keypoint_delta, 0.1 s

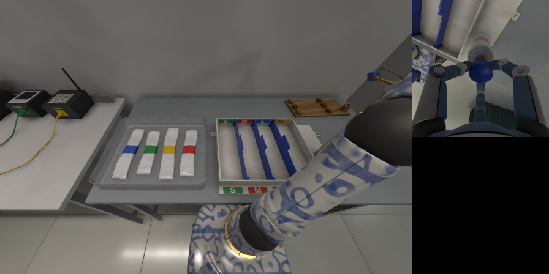R 525 317 307, -2 100 0, 100 2 0, 37, tips 0 -26 146, 24 14 146, -22 14 145. Base. Head 0 52. Camera 569, 0 78 62, 100 0 0

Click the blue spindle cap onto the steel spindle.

R496500506514500501484500501t500532482i461476471m538479472 B500500500 E499499
